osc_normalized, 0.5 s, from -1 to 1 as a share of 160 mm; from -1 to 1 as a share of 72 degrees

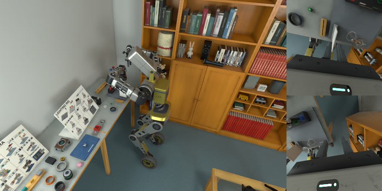R 440 -430 241, 0 0 -100, -11 -99 0, 42. L 373 -94 178, 1 0 -100, 1 -100 0, 17. Base. Camera -303 1242 1227, 25 -74 -62, -94 -34 3

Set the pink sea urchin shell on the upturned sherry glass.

[0.000, 0.000, 0.000, 0.000, 0.000, 0.000, 0.23, 0.091, 0.627, 0.136, 0.026, 0.013, 0.188, -0.06, 0.000, 0.000, 0.000]
